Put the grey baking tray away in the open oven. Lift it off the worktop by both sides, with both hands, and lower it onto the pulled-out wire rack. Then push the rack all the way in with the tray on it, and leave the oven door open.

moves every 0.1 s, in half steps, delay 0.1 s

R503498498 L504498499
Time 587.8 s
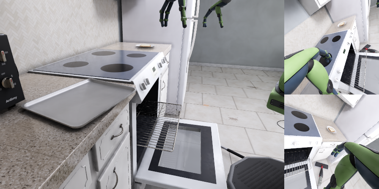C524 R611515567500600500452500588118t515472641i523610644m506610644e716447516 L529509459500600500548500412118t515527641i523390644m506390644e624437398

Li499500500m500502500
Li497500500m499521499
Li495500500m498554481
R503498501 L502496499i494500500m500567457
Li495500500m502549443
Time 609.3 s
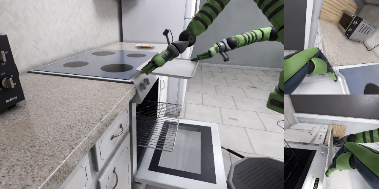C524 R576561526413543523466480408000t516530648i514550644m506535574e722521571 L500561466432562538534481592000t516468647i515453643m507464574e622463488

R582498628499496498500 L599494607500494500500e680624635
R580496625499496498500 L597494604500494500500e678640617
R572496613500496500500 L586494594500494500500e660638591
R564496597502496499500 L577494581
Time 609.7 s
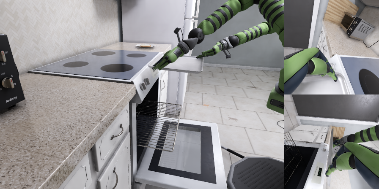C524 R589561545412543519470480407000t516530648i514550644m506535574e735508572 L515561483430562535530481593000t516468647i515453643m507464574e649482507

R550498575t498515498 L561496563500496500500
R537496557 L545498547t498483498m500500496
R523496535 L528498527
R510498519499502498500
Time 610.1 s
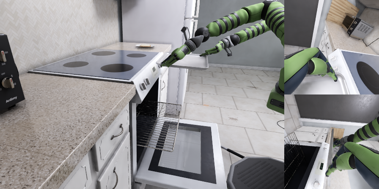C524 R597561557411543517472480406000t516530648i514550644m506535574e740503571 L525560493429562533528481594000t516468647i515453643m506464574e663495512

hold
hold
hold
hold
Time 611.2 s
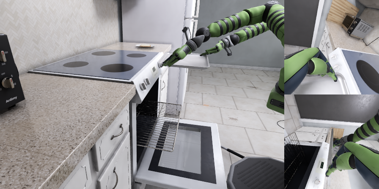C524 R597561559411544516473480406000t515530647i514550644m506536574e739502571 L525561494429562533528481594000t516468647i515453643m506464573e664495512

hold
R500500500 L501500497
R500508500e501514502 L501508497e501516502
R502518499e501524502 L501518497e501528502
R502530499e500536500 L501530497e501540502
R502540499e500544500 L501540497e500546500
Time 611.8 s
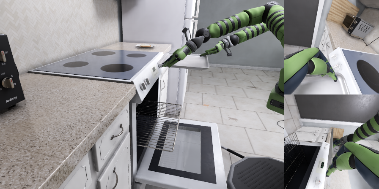C524 R597563559412544516472480406000t515530647i514550644m506536574e739505571 L525563494429563533528481594000t516468646i515453643m506464573e664499512

R502552499e500554500 L501552497e498554501
R499564498e498564501 L501562497e497558502
R500568500e498568504 L501566497e497560502
R500564500i504482492m501500496e498564501 L501562497e497558502
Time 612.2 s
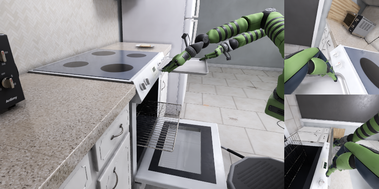C524 R597572559411544517472480406000t515530647i514550644m506536574e739514571 L525571494429563533528481594000t516468646i515453643m506464573e664507512

R502558499e500560500 L501558497e498556501
R502554499e500558500 L501556497e499556498
R501556497502502499500e500558500 L502556499e499558498
R502558499e499558498 L502556499e500558500
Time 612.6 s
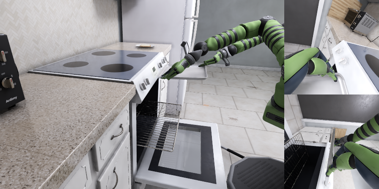C524 R597581559411543517472480406000t516530647i516551645m506536574e739524571 L525581494429563533528481594000t516469646i515453643m506464573e663517512

R502558499e497558499 L502558499e500558500
R502556499e499556498 L501556497e500558500
R499556498e497558499 L501556497e500558500
R499554498e497556499 L501554497e500558500
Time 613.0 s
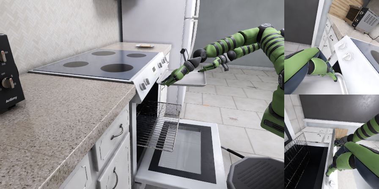C524 R597591559411543517473480406000t516530647i516551645m506536574e739534571 L525591494429563533528481594000t516469646i515453643m506464573e663526512

R499556498e497556499 L501556497e500556500
R502554499e499554498 L502554499e500556500
R502556499e499554498 L502556499e500556500
R502556499e499554498 L502556499e500556500
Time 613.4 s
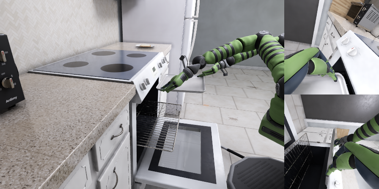C524 R597600559411543517473480406000t516530647i516551645m506536574e739543571 L525600494429563533528481594000t516469646i515453643m506464573e663535513

R500554500t499514498i501482492e499554498 L501552497e500556500
R499556498e497556499 L501554497e500556500
R499554498e497554499 L501554497e500556500
R501554497e499554498 L502554496e500554500
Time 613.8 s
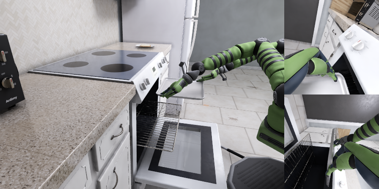C524 R597609559411543517473480406000t516529647i515551645m506536573e739552571 L525609494429562533528481594000t516469646i515453643m506464573e663544513

R502552499e499554498 L503552498e500554500
R502552499e500554500 L502550499e502554499
R500552500e500556500 L502552499e500556500
R500554500e499556498 L502554499e500556500
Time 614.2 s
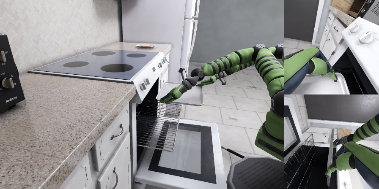C524 R597618559411543516473480406000t516529647i515551645m506536573e739560571 L525617494429562533528481594000t516469646i515453643m506464573e664553512

R499550498e499554498 L501550497e502556499
R499542498e501546497 L501542497e502552499
R499530498e501536497 L501530497e502540499
R500518500e499522498 Le502524499
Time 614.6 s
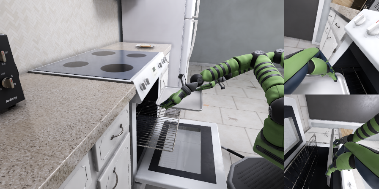C524 R597626559411543516473480406000t516529647i515551645m506536573e739568571 L525625494429563533528481594000t516469646i515453643m506464573e664561512

L502508499e500512500
Le500504500
hold
hold
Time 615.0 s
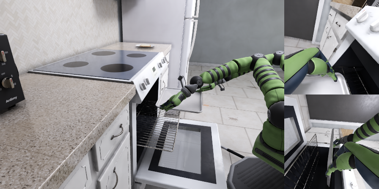C524 R597627559411543516473480406000t516529647i515551645m506536573e739569571 L525627494429562533528481594000t516469646i515453643m506464573e664562512

hold
R499500498 L501500497
R496506501499502496500 L496512501501500497500
R489516502498502494500 L491526501498500494500
R482528505498502489500 L483546504498500489500
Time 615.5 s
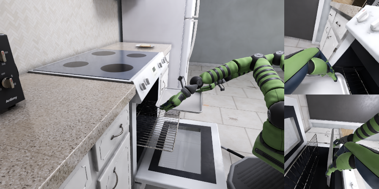C524 R597628559412544516473480406000t516529647i515551645m506536573e738569571 L525628494430563533528481594000t516468646i515453643m506464573e663563513

R474540505496504486500 L474562505496500486500
R465552509495504482500 L467582508495500482500
R457562511495504477500 L459598510494500480500
R445570515495504474500 L449608514493502478500
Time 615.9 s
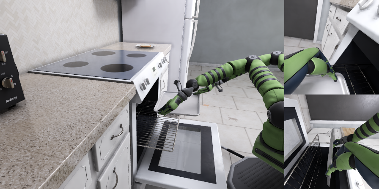C524 R593635560415551515471479406000t516529647i515551645m506536573e729568569 L521639495435569531526482595000t516468646i515453643m506464573e653568515

R434574520495504474500e384506462 L441614515493502478500
R422574523495504477500e373522457 L430614517493500478500
R411572525496504479500 L419608522494500480500
R399566528497504485500 L405594527497500485500
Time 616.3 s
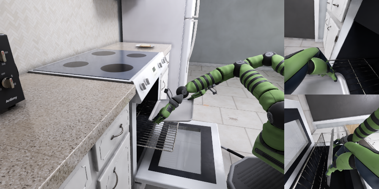C524 R583648563422562513468480407000t516529647i515551645m507536573e710571563 L512657498443578528524483596000t516468646i515453643m506464573e638579517

R391562531500504488500e362578436 L394580529498500489500
R389554532e364596429 L393564530
R393546530e374612425 L396552528
R408542525e396626425 L410544523
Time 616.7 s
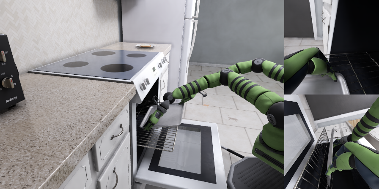C524 R566658568426567512467480408000t516529647i515551645m506536573e689585552 L496671502448581526522483596000t516468646i515453643m506464573e621592515

R427542520 L427542520e427552476
R451542513 L449540514
R469536508e451608441 L471544510502502499500
R485534503501500502500t500517498i502483492m500500496e467590454 L486542504t500481498m500500496e477532491
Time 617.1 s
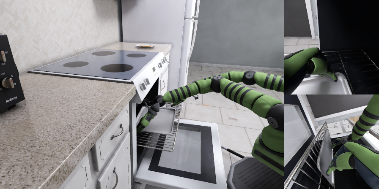C524 R555665571427567513466481408000t516533647i516544642m507536573e678603543 L484676505448581526522483596000t516469646i515454643m506464573e611598512

R494528502t499499499i499502501m500497508 L495546503e488532493
R502500499500500500500t499502499i498500501 L500500500500500500500e498502501
Rt499503499 Lm500500496
Rt499505499
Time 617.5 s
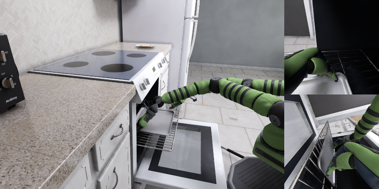C524 R553668572426567512467480408000t516532646i516546644m506534578e676608540 L483676506447580527523483596000t518470646i515455643m506464570e611597512

Rt499505499
R502494499t499506500i501493497m500500501
Rt499513499i502486494m500500498 Lt499482499i503516492
Rt499507500i501492496 Lt500491500i502508497m500500499
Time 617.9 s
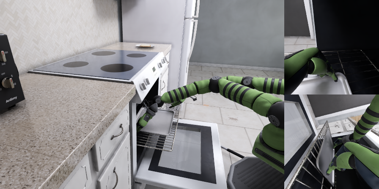C524 R553667572427567513466481408000t516534646i515545644m506534578e676606540 L483676506447581527523483596000t517469646i516454643m506464568e611597512

R503496498t499490501i500511500m500500501 L502500499t500501500i499500500m500501500
R503494498t499472499i499525500m500500503 L502498499i499499500m501500500
Rt499469499i499529501 Lt499502500i499499499m500499500
R503494498t499476498i500524500m500500502 L502496499t500502500i500498500m500499500
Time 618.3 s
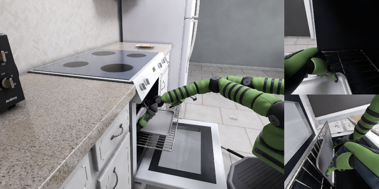C524 R553667572427567513466481408023t517513646i514568644m506533580e676606540 L483676506447581527523483596000t518471646i515453643m507464569e611597512

R503492498 L502494499t499503500i500496500
R503484498 L508488497501500504500t498510500i500487500m500502504
R506472498 L518478495502500511500t497514500i500484500m500501505
R511456498t499499500 L538464492504500517500t497511500i500490501m500502509
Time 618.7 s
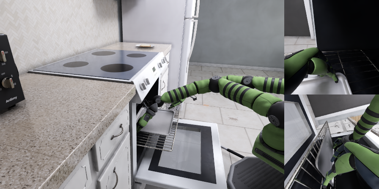C524 R553665572427567513466481408040t516502645i515580644m506533581e677603541 L484675505446580527523483596011t517479647i515441643m506465572e612596513

R518440498 L561450491505500523500t498502500
R532430498e540406538 L590452491t498497500m500502505
R552426499e560390547 L618460494497502507500m500501504
R577426500e581382557 L638474498491502494500m500500503
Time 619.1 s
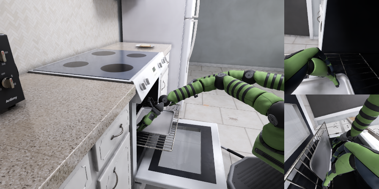C524 R556657572427567513466481408040t516501645i515580644m506533581e682589547 L493669504439574529525483595015t516482647i515438644m506466577e627590517

R595426502 L647482501487502487500
R602430502 L651488501486502483500m500500503
R600436503 L651488501486504483500
R590444503 L653488502486504483500
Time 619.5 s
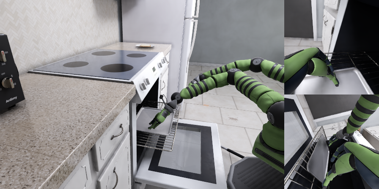C524 R570646572426566513466481408040t516501645i515580644m506533581e697570555 L516666504444579526526487596014t516481647i515438644m506466578e646584519

R578452501 L653488502486502483500
R563462501 L653490502485502481500e627490486
R550468500 L651490503485502481500
R534478501 L641508503485502481500
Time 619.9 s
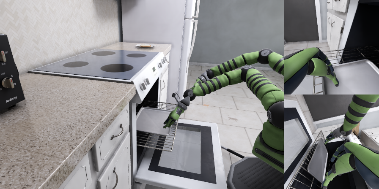C524 R582639572427567513466481408040t516501645i515580644m506533581e707560557 L540665504452585521526492596014t516481647i515438644m506466579e666581517

L626534506484504479500
R509494499 L590564505483502482500
L548586507486502486500m500500503
L513590506
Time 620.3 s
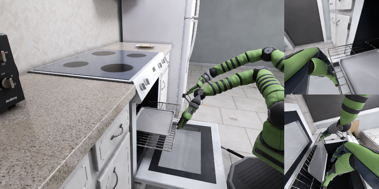C524 R585637573427567513466481408040t516501645i515580644m506533581e709558557 L559671505461591514527497596014t516481647i515438644m506466579e677585515

L496578505494502494500t499499499
L492556503
hold
hold
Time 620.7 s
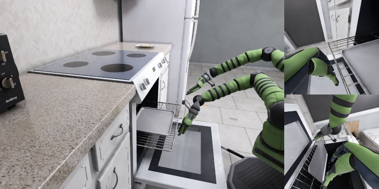C524 R585637573427567513466481408040t516501645i515580644m506533581e709558557 L559683506464593510528500596011t516478647i515438644m506466580e674591516

hold
hold
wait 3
L501498502
hold
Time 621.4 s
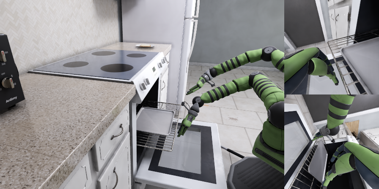C524 R585637573427567513466481408040t516501645i515580644m506533581e709558557 L559684506464593511528500596011t516478647i515438644m506466581e674591517

hold
hold
L498498501
L491500501
L481500503t499503499m500500502
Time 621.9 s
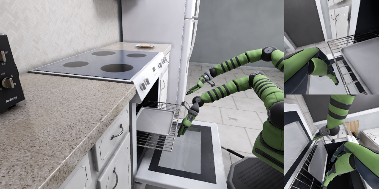C524 R585637573427567513466481408040t516501645i515580644m506533581e709558557 L558684506464593511528500596011t516478647i515438644m506466581e673592517

L468500507
L457498511
L446498516
L434498520
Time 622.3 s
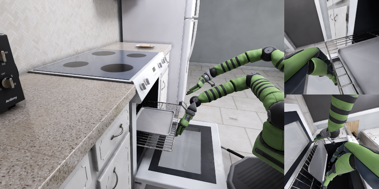C524 R585637573427567513466481408040t516501645i515580644m506533581e709558557 L553684508464593510528500596011t515478647i515437644m506466581e668592518

L419498522
Re498504501 L407498526t501504498e414522511
L396498531t501505498e403528509
L385498533t501506498m500500502e391530505
